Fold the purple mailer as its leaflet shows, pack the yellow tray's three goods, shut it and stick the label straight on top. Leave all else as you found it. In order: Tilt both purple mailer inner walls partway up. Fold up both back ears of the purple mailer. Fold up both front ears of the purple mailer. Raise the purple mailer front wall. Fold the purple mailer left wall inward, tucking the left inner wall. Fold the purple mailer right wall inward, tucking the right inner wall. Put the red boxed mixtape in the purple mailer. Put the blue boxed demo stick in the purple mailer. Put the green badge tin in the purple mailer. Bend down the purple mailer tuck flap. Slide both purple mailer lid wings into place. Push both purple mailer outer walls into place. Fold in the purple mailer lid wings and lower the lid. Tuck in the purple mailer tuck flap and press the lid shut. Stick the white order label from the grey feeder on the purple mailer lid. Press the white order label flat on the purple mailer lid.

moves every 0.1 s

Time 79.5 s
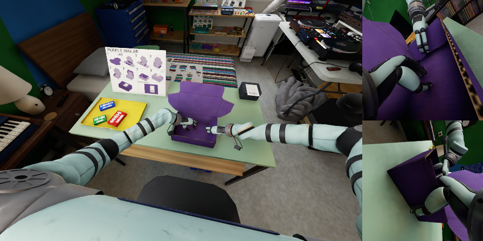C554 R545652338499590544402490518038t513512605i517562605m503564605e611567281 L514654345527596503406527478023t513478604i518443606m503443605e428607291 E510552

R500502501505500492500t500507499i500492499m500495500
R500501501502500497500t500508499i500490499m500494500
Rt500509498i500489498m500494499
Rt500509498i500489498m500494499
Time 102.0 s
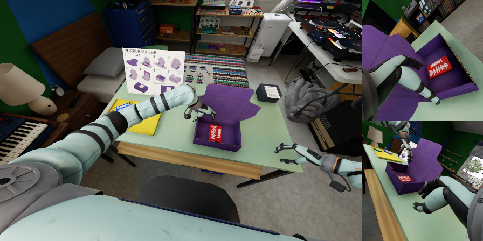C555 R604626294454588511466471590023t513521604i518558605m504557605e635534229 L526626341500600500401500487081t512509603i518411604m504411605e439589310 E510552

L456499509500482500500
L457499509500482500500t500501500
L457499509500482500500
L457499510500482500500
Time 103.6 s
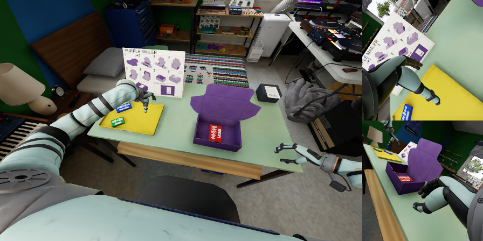C555 R605626294454588511466471590023t513521604i518558605m504557605e635535229 L453626368500600499469499405081t512510603i518411604m504411605e395586292 E510552

L459499518501482501500
L460498518501482500500
L460498518500481500500
L459498518500481501500
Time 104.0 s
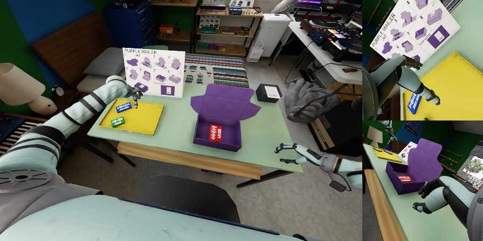C555 R605626294454588511466471590023t513521604i518558605m504557605e635535229 L435626376500600499497499400081t512510603i518411604m504411605e393584290 E510552

L459499517501482501500
L460499515501482500500
L459498514501482500500
L459498514500482501500
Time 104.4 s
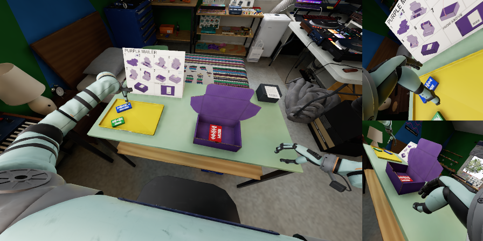C555 R605626294454588511466471590023t513521604i518558605m504557605e635535229 L417626383501600500524500403081t512510603i518411604m504411605e392582291 E510552

L459499513500482501500
L458499511501482501500
L465498508501485501500
L482498504500492501500
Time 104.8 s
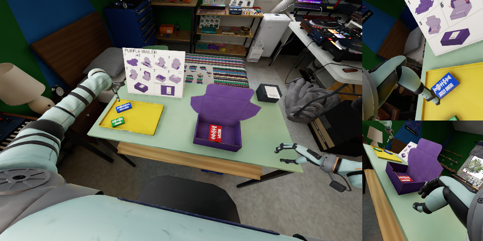C555 R605626294454588511466471590023t513521604i518558605m504557605e635534229 L401626387500600500547500412081t512510603i518411604m504411605e394580293 E510552

hold
hold
L501499499501500500500
L500499499
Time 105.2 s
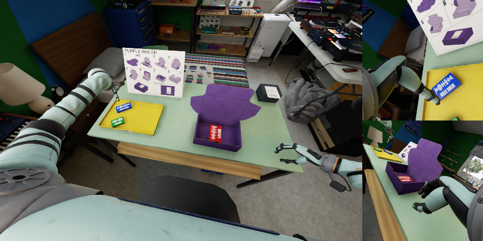C555 R605626294454588511466471590023t513521604i518558605m504557605e635534229 L401626387500600500547500412081t512510603i518411604m504411605e394580294 E510552

L499505499t500495501i500502501m500504500
L498521499t500489501i500508501m500510500
L498534498t500494501i500510501m500510500
L498538498i500506501m500504500
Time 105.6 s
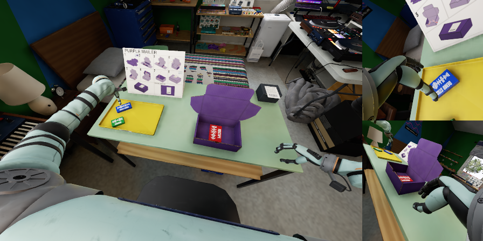C555 R605626294454588511466471590023t513521604i518558605m504557605e635535229 L400635387500600500547500412073t512504604i517418605m504419605e396584294 E510552

L498538498t500499500i500504500m500503500
L499535499t500499500
L500530499t500499499
L500522499t500501500i500499500
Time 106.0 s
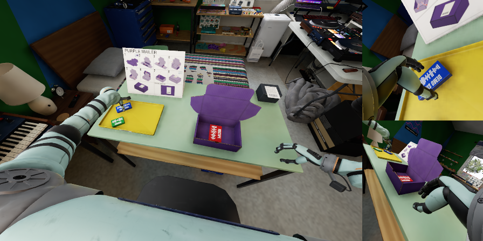C555 R605626294454588511466471590023t513521604i518558605m504557605e635534229 L400652387500600500547500412067t513502605i517422605m504421605e402589295 E510552

L500513499t500494501i500504501m500502500
L499505499t500498500i501500500m499500500
Lt500494501i500504500m500502500
L500498499t500488500i500507500m500504500
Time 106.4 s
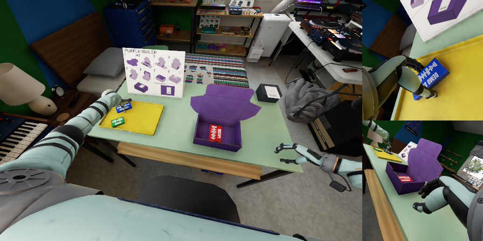C555 R605626294454588511466471590023t513521604i518558605m504557605e635534229 L400655387500600500547500412062t513498605i518424606m503423605e403590295 E510552

Lt500503500i500498500m500499500
Lt500501499i500501500m500503500
Lt500503499i500501500m500505500
Lt500501499i500502499m500505500
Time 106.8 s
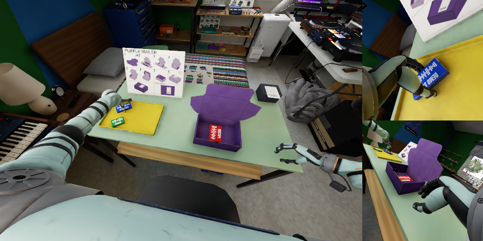C555 R605626294454588511466471590023t513521604i518558605m504557605e635534229 L400655387500600500547500412059t513497605i518426606m504426605e403590295 E510552

Lt500498500i500502500m500505500
Lt500497500i500503500m500505500
Li500505500m500505500
Li500503500m500505500
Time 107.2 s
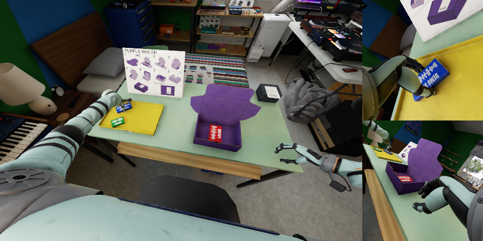C555 R605626294454588511466471590023t513521604i518558605m504557605e635534229 L400655387500600500547500412051t513494605i518430606m504432606e403590295 E510552

Lt500497500i500503500m500505500
Li500505500m500503500
Lt500502500m500500499
Li500505500
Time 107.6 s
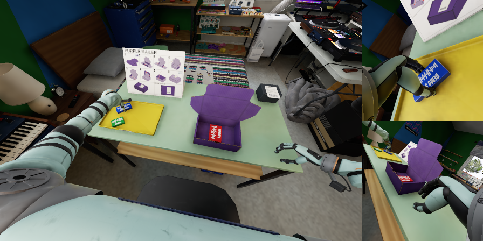C555 R605626294454588511466471590023t513521604i518558605m504557605e635534229 L400655387500600500547500412048t513495605i518434606m504434605e403590295 E510552

Lt500495499i500503499m500503499
Lt501486499i500506499m500505499
Lt501478498i500510498m500508499
hold
Lt501479498i500513498m500509499
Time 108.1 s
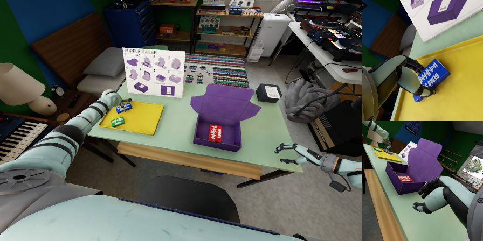C555 R605626294454588511466471590023t513521604i518558605m504557605e635534229 L400655387500600500547500412045t513493605i518435605m504435605e403590295 E510552

Lm500509498
hold
L499497499t501479497
L499493499
L500482499
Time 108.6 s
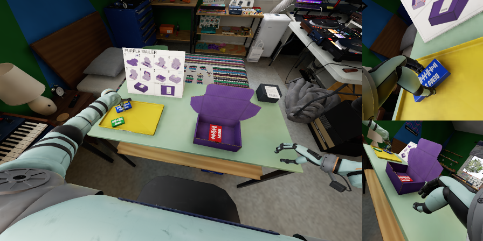C555 R605626294454588511466471590023t513521604i518558605m504557605e635534229 L400653387500600500547500412045t513493605i518436605m503436605e403590295 E510552

L500464499
L503451498e482484497
L513448495500502500500
L525456492499504500500
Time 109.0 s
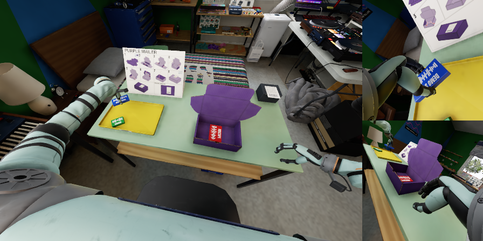C555 R605626294454588511466471590023t513521604i518558605m504557605e635534229 L404633386499600501546501411045t513493605i518436605m503436605e396584293 E510552

L538473489499505499500
L548487485499506499500
L552495482500507500500
L552498480500507500500
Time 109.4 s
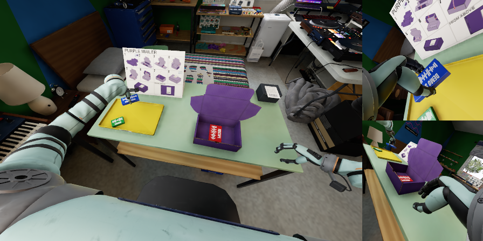C555 R604626294454588511466471590023t513521604i518558605m504557605e635534229 L424628380499600501537501407045t513493605i518436605m503436605e396586292 E510552

L551499478499507500500
L550499477499507499500
L550499477500507499500e513510503
L551499476500507500500
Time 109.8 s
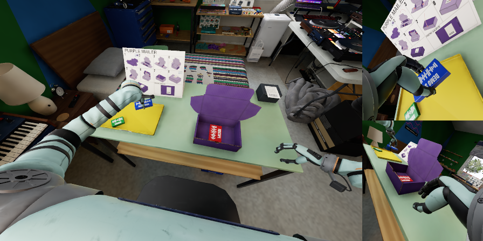C555 R604626294454588511466471590023t513521604i518558605m504557605e635534229 L444628371500600501529501404045t513493605i518436605m503436605e401591292 E510552

L550499476499507500500
L549499476499507499500
L549499476500507499500
L548499477500507500500
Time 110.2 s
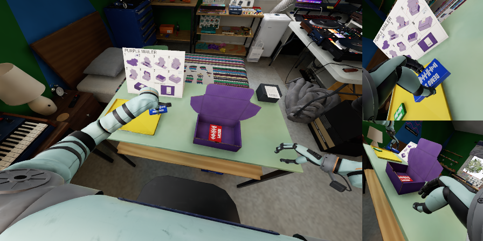C555 R604626294454588511466471590023t513521604i518558605m504557605e635534229 L469628360500600501517501401045t513493605i518436605m503436605e410597294 E510552

L549499477499507500500e528509507
L549499478499507500500
L549499479500507500500
L550498480500507499500
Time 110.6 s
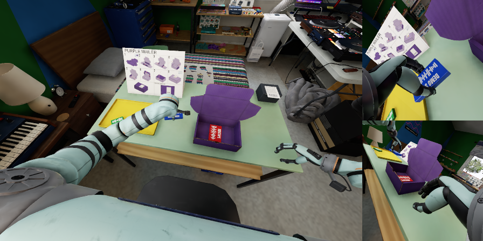C555 R604626294454588511466471590023t513521604i518558605m504557605e635534229 L491628351499600500506500400045t513493605i518436605m503436605e424602296 E510552

L550498481500507499500
L551499483500508500500e537500506
L551499485500508500500e537496508
L551498486500507499500e539495506
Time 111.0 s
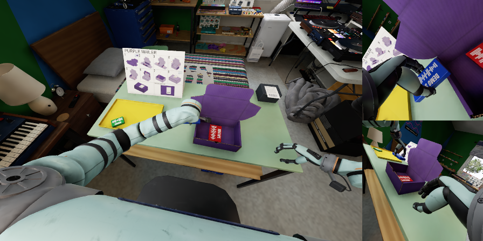C555 R604626294454588511466471590023t513521604i518558605m504557605e635534229 L514629344499600500495500400045t513493605i518436605m503436605e441602299 E510552

L551498487500507499500e540493504
L552498487500507499500e540490504
L552498487500507499500e541487503
L548504488500507499500e538487501
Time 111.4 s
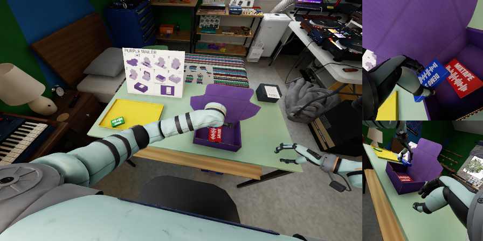C555 R604626294454588511466471590023t513521604i518558605m504557605e635534229 L538629339499600500485500401045t513493605i518436605m503436605e459598301 E510552

L541517490500506499500e532489498
L530531493500504499500e524493495
L515542496e513493499
L504542498500501498500e505492504
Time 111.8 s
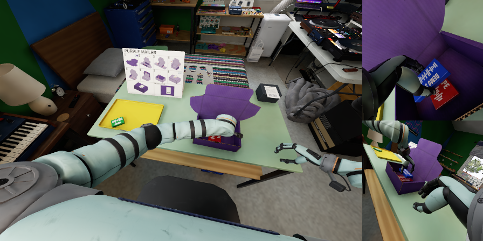C554 R604626294454588511466471590023t513521604i518558605m504557605e634534229 L549642336499600500480500402045t513493605i518436605m503436605e470594300 E510552

L498529500e502494505
L497514501500500499500e501496503
L498506500
L498502499
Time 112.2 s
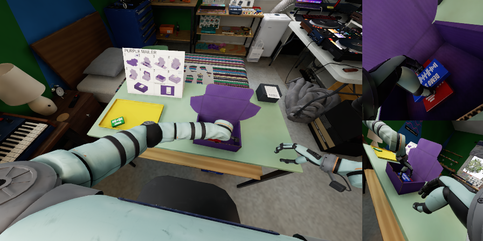C555 R604626294454588511466471590023t513521604i518558605m504557605e635534229 L549651336500600500479500402045t513493605i518436605m503436605e471593301 E510552

L498500499
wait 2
Lt500488499i499507499m500506499
Lt500498500i500501500m500501500
Lt500501500i500499500m500499500
Lt500501500i500498500m500498500
Lt500501500i500498500m500498500
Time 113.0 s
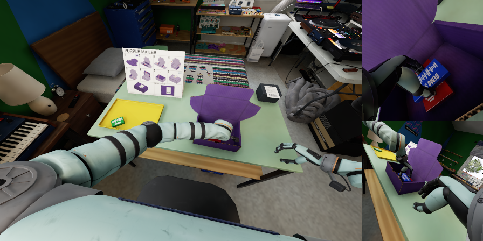C555 R604626294454588511466471590023t513521604i518558605m504557605e635534229 L549651337500600500479500402048t513495605i518434605m503435605e471593301 E510552

Lt500502500i500497500m500497500
Lt500507500i500489500m500489500
Lt500509500i500483500m500484500
Lt500506500i500483499m500483499
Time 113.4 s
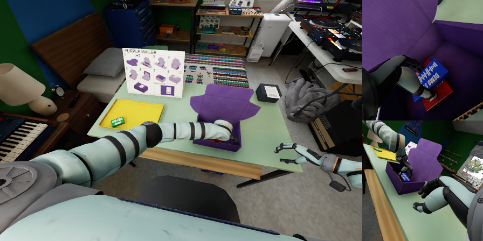C554 R604626294454588511466471590023t513521604i518558605m504557605e635534229 L549651337500600500479500402068t513502605i518421606m503423605e471593301 E510552

Lt500501500i500493499m500487499
L499490500i500501500m500492499
L499468499i500504500m500501500
L495452499m500505501
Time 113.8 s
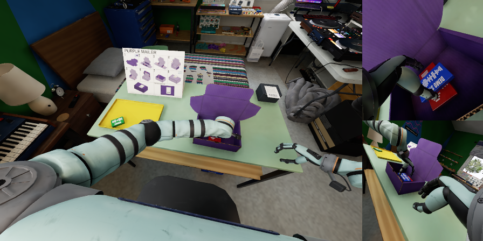C555 R604626294454588511466471590023t513521604i518558605m504557605e634534229 L549642336500600500479500402072t513502605i518419605m503415604e470592302 E510552

L487448501500499500500m500506501e487491513
L475455504500497500500
L462471506500495501500m500502500
L452485508500493501500
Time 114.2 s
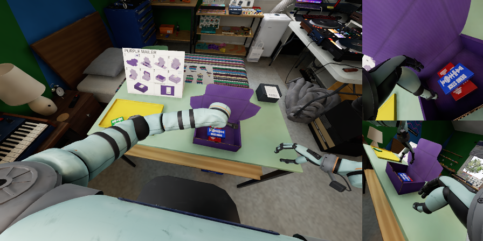C555 R604626294454588511466471590023t513521604i518558605m504557605e635534229 L536627339500600500485500401069t513502605i518420605m503419605e460591306 E510552

L447494509500493501500e459508502
L445498508500493501500e457506500
L445499508500492500500e457506498
L445500509499492500500e457504496
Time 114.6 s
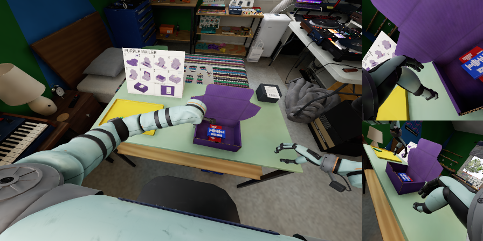C555 R604626294454588511466471590023t513521604i518558605m504557605e635534229 L516626342501600501494501400069t513502605i518420605m503420605e441595306 E510552

L445500509499493501500e458501494
L445499509500493501500e458498492
L444499508500492501500e458496490
L445499508500492501500e459494489
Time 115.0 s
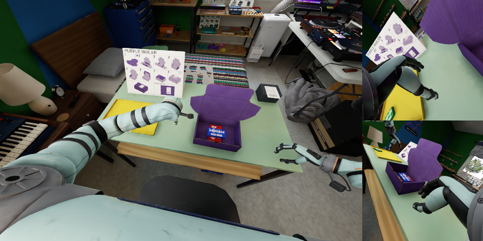C554 R604626294454588511466471590023t513521604i518558605m504557605e635535229 L489626347500600500507500400069t513502605i518420605m503420605e422594302 E510552

L445499509500493501500e460492488
L445499509500493500500e461490487
L446499509500493500500e462487485
L446499508500493501500e465485484
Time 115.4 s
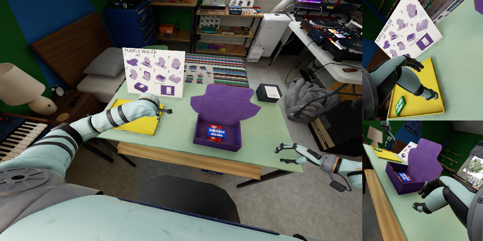C555 R604626294454588511466471590023t513521604i518558605m504557605e635535229 L466626351500600500517500401069t513502605i518420605m503420605e404590296 E510552

L446499508500492501500e467483483
L446499509500492500500
L446499509500493500500
L446499508500493500500
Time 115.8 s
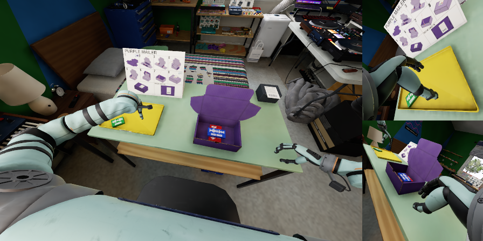C554 R605626294454588511466471590023t513521604i518558605m504557605e635535229 L445626354500600500527500404069t513502605i518420605m503420605e390582288 E510552

L446498509500493500500
L446498509500493500500
L446499508500492501500
L447499508500492501500
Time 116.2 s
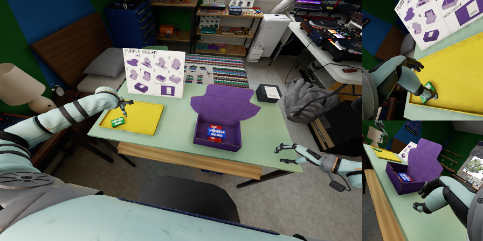C554 R605626294454588511466471590023t513521604i518558605m504557605e635535229 L418626359500600500539500408069t513502605i518420605m503420605e380574280 E510552

L447499508500493500500
L455498507501494500500
L476498503
L494499500
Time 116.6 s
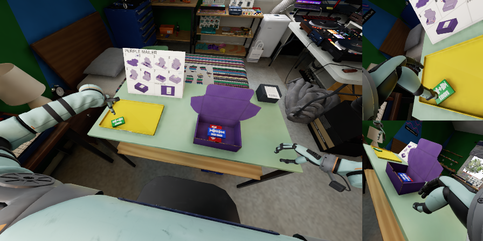C554 R605626294454588511466471590023t513521604i518558605m504557605e636535229 L403626361500600500545500411069t513502605i518420605m503420605e377569276 E510552

hold
hold
hold
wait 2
L500499499
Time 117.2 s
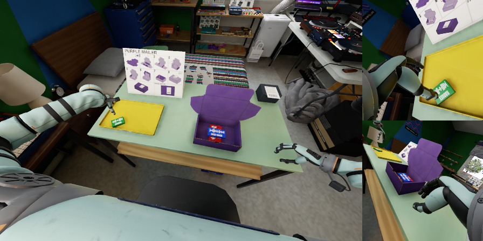C554 R605626294454588511466471590023t513521604i518558605m504557605e635535229 L404626361500600500545500411069t513502605i518420605m503420605e377569276 E510552

hold
hold
L501516498
L502533497
L502539498
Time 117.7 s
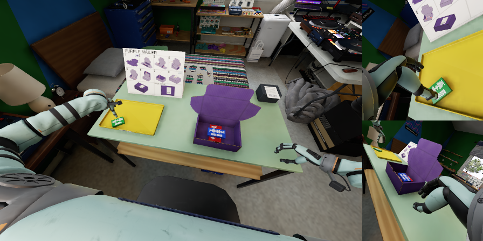C554 R605626294454588511466471590023t513521604i518558605m504557605e635535229 L404634361500600500545500411069t513502605i518420605m503420605e378574276 E510552

L501539498
L500536498
L500532499e509516502
L500524499
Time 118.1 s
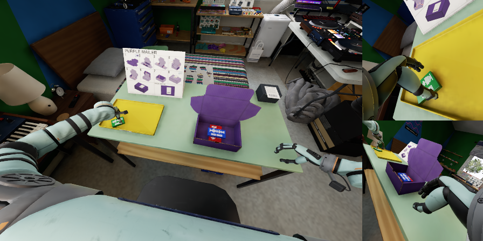C554 R605626294454588511466471590023t513521604i518558605m504557605e635535229 L404650361500600500545500411069t513502605i518420605m503420605e383583276 E510552

L500515499
L500507499
L499502499
hold
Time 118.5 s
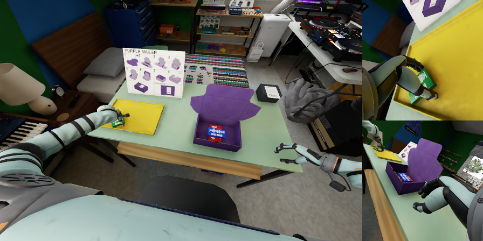C554 R605626294454588511466471590023t513521604i518558605m504557605e635535229 L404655361500600500545500411069t513502605i518420605m503420605e384585276 E510552

hold
L500498499t500498500i500504500m500503500
Lt500496500i500506500m500505500
Lt500496500i500506500m500505500
Lt499496500i500506500m500505500
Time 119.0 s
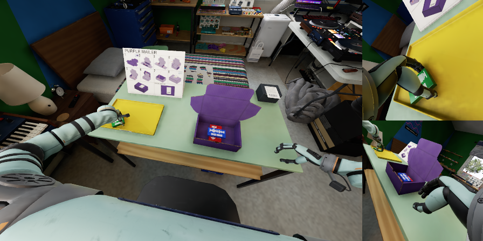C554 R605626294454588511466471590023t513521604i518558605m504557605e635535229 L404655360500600500545500411060t513498605i518426605m503424605e384585276 E510552

Lt499496500i500506500m500505500
Lt500496500i500506500m500505500
Lt500496500i500506500m500505500
Lt500496500i500505500m500505500
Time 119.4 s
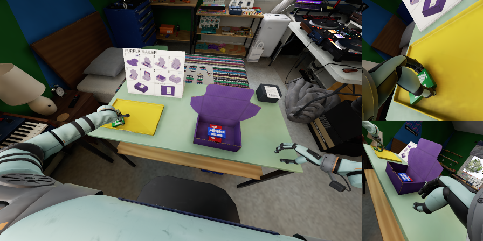C554 R605626294454588511466471590023t513521604i518558605m504557605e635535229 L404655361500600500545500411051t513494605i518432605m503430605e384585276 E510552

Lt500501500i500501500m500505500
Lm500505500
Lt500497500i500502500m500501500
Lt501488500i500507500m500501500
Lt501480498i499511499m500503499
Lt501479498i499512498m500505499
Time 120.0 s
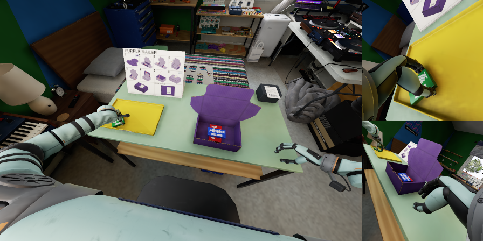C554 R605626294454588511466471590023t513521604i518558605m504557605e635535229 L404655361500600500545500411047t513493605i518433605m503432605e384585276 E510552

Lt501479497i499514497m500507498
Lm500508498
Li500514498
hold
L500498499
L500494499
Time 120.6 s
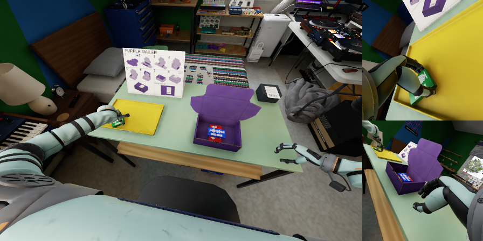C554 R605626294454588511466471590023t513521604i518558605m504557605e635535229 L404655360500600500545500411047t513493605i518434605m503433605e384585276 E510552

L499488499
L499475499
L501464499
L507462495
